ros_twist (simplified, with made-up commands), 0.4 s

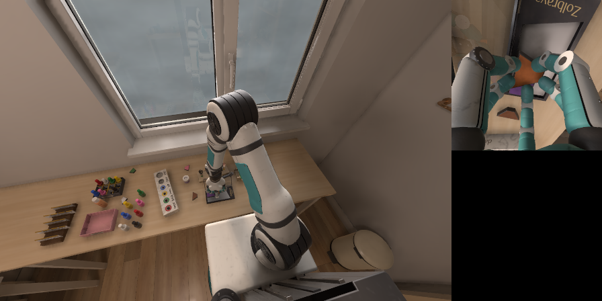R 413 141 45, -1 0 -100, -76 66 1, 31, tips 0 -25 144, 22 -7 145, 15 20 145, -12 17 145, -22 -10 145. Base. Camera 17 172 907, 62 -14 -77, -21 -98 0

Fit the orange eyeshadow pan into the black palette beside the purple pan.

twist: {linear: {x: 0.000, y: -0.001, z: -0.005}, angular: {x: -0.02, y: -0.10, z: 0.02}}
gripper: {position: 0.016}
thumb: {thumb_x: 0.000, thumb_y: 0.000, thumb_z: 0.000}
index: {index_x: 0.000, index_y: 0.000, index_z: 0.000}
middle: {middle_x: 0.000, middle_y: 0.000, middle_z: 0.000}
ring: {ring_x: 0.000, ring_y: 0.000, ring_z: 0.000}
little: {little_x: 0.000, little_y: 0.000, little_z: 0.000}
cmd_vel: {linear: {x: 0.000, y: 0.000}, angular: {z: 0.000}}
